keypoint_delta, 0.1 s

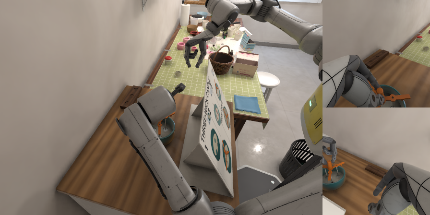R 143 383 674, -4 94 -34, -99 2 16, 8, tips 16 33 134, 17 68 136, 7 47 80, -11 43 71. L -16 460 446, 31 91 29, 72 -2 -70, 5, tips 16 -34 135, 17 -63 136, 7 -48 75, -11 -44 66. Base. Camera 599, -1 70 72, 100 1 0

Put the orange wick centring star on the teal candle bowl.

R500500500504500499496500500t500499500i500500500m500500499r500500500 L499511500497500504504500498t501496500i500504499m500500501r500500501 B500500500
